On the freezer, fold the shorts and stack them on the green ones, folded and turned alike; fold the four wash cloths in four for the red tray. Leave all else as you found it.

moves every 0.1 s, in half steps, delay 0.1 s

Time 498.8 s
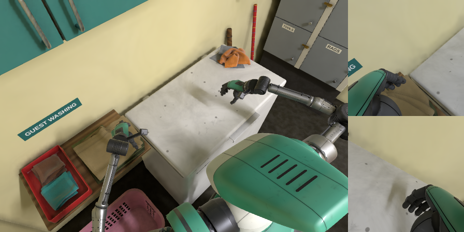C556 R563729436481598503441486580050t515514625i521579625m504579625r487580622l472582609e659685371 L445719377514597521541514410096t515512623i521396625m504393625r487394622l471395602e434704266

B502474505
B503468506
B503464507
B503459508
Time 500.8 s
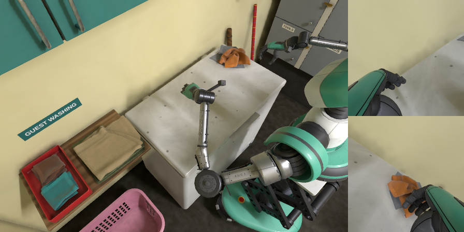C556 R630729509480598499430486570050t515514625i521579625m504579625r487580622l472582609e734685458 L523719432511597523555514417096t515512623i521396625m504394625r487394622l471395602e529704320

B504448510
B504452509
B503457508
B503462508
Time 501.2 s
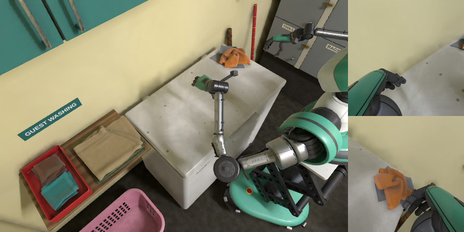C556 R640729522480598499428486568050t515514625i521579625m504579625r487580622l472582609e744685472 L535719443510597523557514419096t515512623i521396625m504394625r487394622l471395602e541704329

B502466507
B502471506
B502477504
B502483503
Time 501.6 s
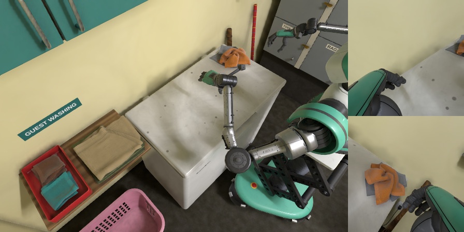C556 R647729532480598498427486567050t515514625i521579625m504579625r487580622l472582609e754685486 L544719451509597523558514420096t515512623i521396625m504394625r487394622l471395602e555704339

B501489502
B500494501
hold
hold
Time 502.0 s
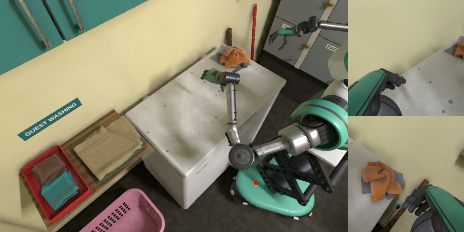C556 R649729534480598498426486566050t515514625i521579625m504579625r487580622l472582609e756685489 L546719452509597523559514420096t515512623i521396625m504394625r487394622l471395602e557704341

hold
hold
hold
hold
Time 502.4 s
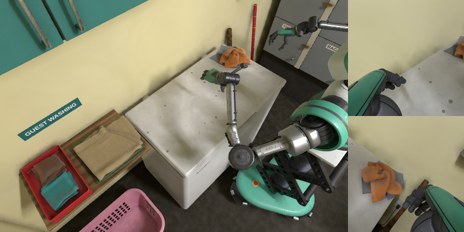C556 R648729534480598499426486566050t515514625i521579625m504579625r487580622l472582609e756685489 L546719452510597524559514420096t515512623i521396625m504394625r487394622l471395602e557704341

hold
hold
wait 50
R480502501503486500500 L506502505503500497500t500498501i501500500m500503500r500502500l501502501
R458506502507472498500 L510504512505502491500t500496502i500502501
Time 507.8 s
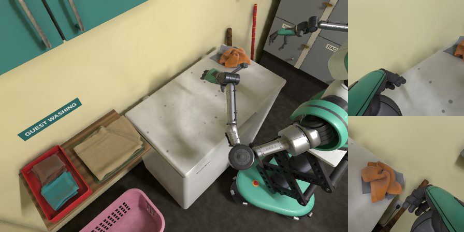C556 R647729534480598499424486563050t515514625i521579625m504579625r487580622l472582609e754685490 L546719453510596524559514420096t515512623i521396625m504394625r487394622l472396602e557704341

R451510503507466498500 L512506517507502490500t500493502i500501500m500501500r500504500l500503502
R453510503507466498500t500501500 L511506518507502490500t500486503i500504501m500501500r500505500l500503502
R456510503507468501500 L512506517505502491500t500497500i500503500m500505500l500501501
R459512500507472501500 L513504515505502491500t500498499i500505500r500505500l500503502
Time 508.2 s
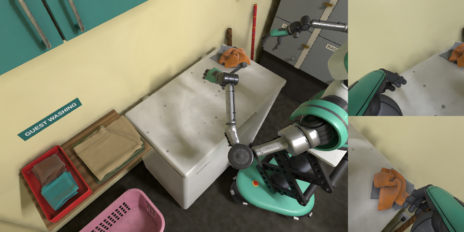C556 R637732535482598499411484542050t515515625i521579625m504579625r487580622l472582609e746688496 L549720457518594528558513420087t515501626i521401626m504397625r488400622l472399604e557706343

R462514500506474500500 L515506516507502490500m500505500
R463516501506474500500 L512506517507502490500t500496500i500501500m500501500r500505500l500504502
R465518503506478500500 L512506517507502490500t500480501i500510501m500506500r500503500
R468520503506480500500i500499500m500499500 L512506517507502490500t500496500i500504500m500505500r500504500
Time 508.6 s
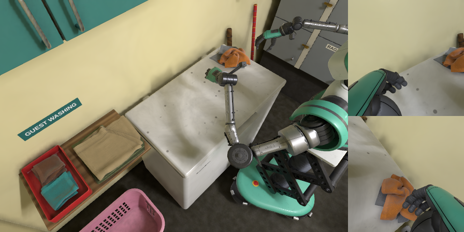C556 R629735535482598500404483524049t515515625i521579625m504579625r487580622l472582609e738691500 L552721460525591532558513419078t515497625i521406626m504402625r488405622l472403606e557709344

R470520503506482500500 L512506517507500490500m500505500r500503500l501503501
R473520500503484500500 L513506518507500490500t500498500i500499500r500505500l501505502
R476522500503488500500 L513506518505502491500t501481499i500508501m500505500
R477524501503490500500 L512506519505502491500t500498500i500503500r500504500l500501500
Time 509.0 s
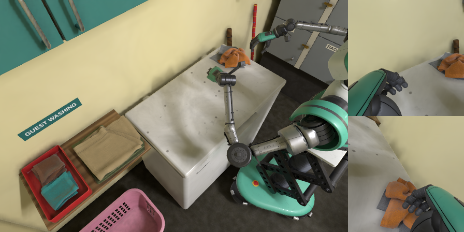C556 R623740536483599501402483512048t515515625i521578625m504578625r487580622l472582609e732694502 L555723464532588536558512419064t515489625i521410626m504408625r488410622l473408608e558711346

R480522501 L511508518507502490500i500500499m500505500r500503500l500503501
R483522501501496501500t500501500r500499500l500499500 L512508519507502490500t499507500i500499499m500505500r500505500l500505501
R486526501 L512508519508502488500i500502500l499503500
R486532501 L515508522508502488500t500497500i500504500m500505500r500505500l499501499
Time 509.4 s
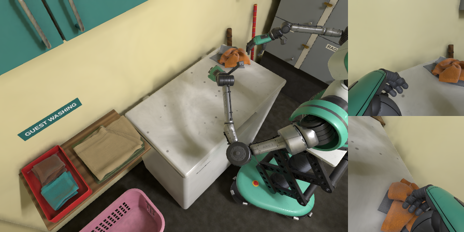C556 R619745536482598501402482508048t515515625i521578625m504578625r487579622l472581609e728696503 L558724469539583540558511419063t515491625i521412626m504414625r488415622l473416610e559714349

R486534501e483506504 L514510524508502488500i500504500
R490536502t500501500r500499500l500499500 L514510524507502487500t500497500i500504500m500505500r500504500l499497498
R492534500i500499500m500499500 L511508518507500490500t500497500i500504500l499497498
R496534499 L508506512504500493500i500504500l499493498
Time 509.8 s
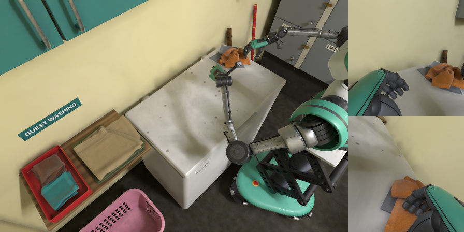C556 R616753536482598501402482508047t516516625i521578625m504578625r487578622l472580609e725698504 L561726474547577543558511419054t515488625i521417626m504420625r488419622l473417611e560717352

R497530500 L505502507t501491499i500504499m500503499
R499528499 L501500501501500499500t501479497i500510499m500506499
R499524499 Lt500501500i500501500m500499500l500504499
R500522500 Lm500498501l500508500
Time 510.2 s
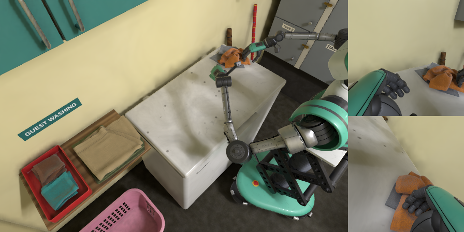C556 R616759536482598501402482508046t516516625i521577625m504577625r487578622l472580609e724701504 L561727475548576544558511419035t516474623i521425625m504424625r488420622l473414610e560718352

R500516500 Ll500505499
R500512500t499503500i500497500m500497500r500497500l500498500 Li500498500m500499500l499500499
R500508500t500505499m500498500r500494500l500494500
R499506499t501517497i500492499m500496499r500494500l500494500 Ll500499500
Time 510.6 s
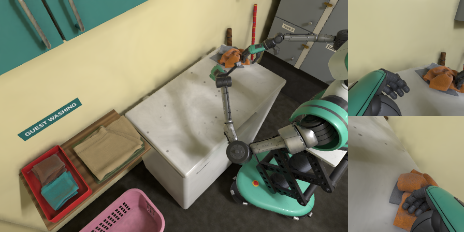C556 R616761536482598502402482508044t515517625i521576625m504576625r487577622l472579609e723701504 L561727475548576544558511419050t515486625i521421625m504421625r488420622l472419609e560718352

R497506500500500500500t502529492i499485497m500492498r500495500l500495500
R496502502500500503500t503531490i499483496m500490498r500496500l500496500
R497500500t503529487i499482494m500488497r500494500l500495500
R497500500499500504500t502521490i500485495m500489497r500493500l500494500
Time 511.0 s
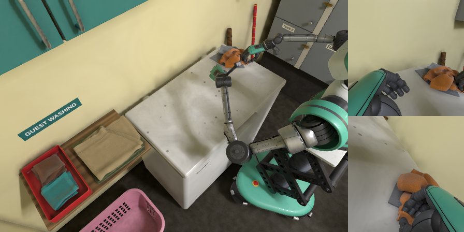C556 R615762536481598502402481508004t517545618i520563623m504565623r487570622l472571609e723702503 L561727475548576544558511419050t515486625i521421625m504420625r488420622l473418609e560718352

R497502500500500506500t502518491i500484495m500491498r500493500l500494500
R497502500500500506500t502519491i500483495m501492499r500494500l500494500
R499500499500500506500t502518491r500494500l500495500
R500500500500500506500i499482494m500493498r500495500l500496500
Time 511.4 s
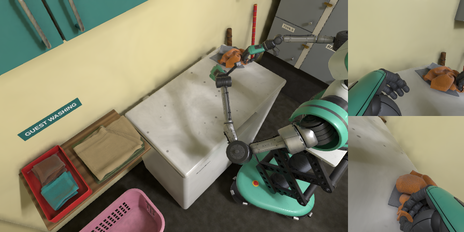C556 R614762536477597502403477508002t518545619i521563624m504561624r487563622l472563609e724703503 L561727475548576544558511419050t515486625i521421625m504420625r488420622l473418609e560718352

R500502500500500508500t501517492m500492498r500495500l500496500
R500502500500500511500t502520489i499481493m500491497
R500502500500500511500t503524487i500479492m501490497r500496499
R500502500500500508500t503525486i500478491m501490496l500498500
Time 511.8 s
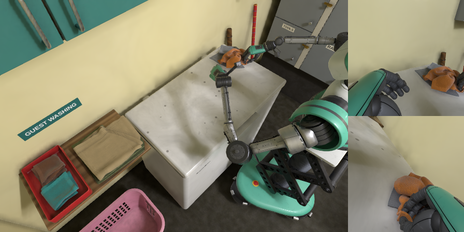C556 R614762536470595503405469508001t518545620i521562625m504560624r487559622l472560609e725705502 L561727475548576544558511419050t515486625i521421625m504420625r488420622l473418609e560718352

R500502500500500506500t503527485i499477491
R500500500500500506500t502527484i498476490m500489495r500497500
Rt502527484i498475490l500499500
Rr501497500l500498500
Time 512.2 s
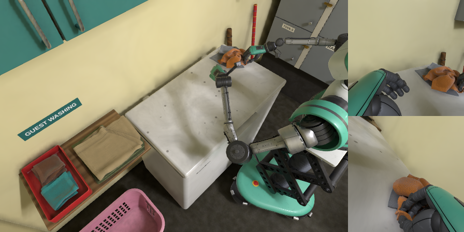C556 R613762536466594503406466507000t518547620i529558624m504559624r487557622l472558609e726706502 L561727475548576544558511419050t515486625i521421625m504420625r488420622l473418609e560718352

Rt502524487i491482493m501490496r501497499
Rt504527484i494479491m501489496r500497499
Ri495477490r500497499l501499500
Rt504528482i495476489m501487495r500496500l501498500
R500500500t504529482
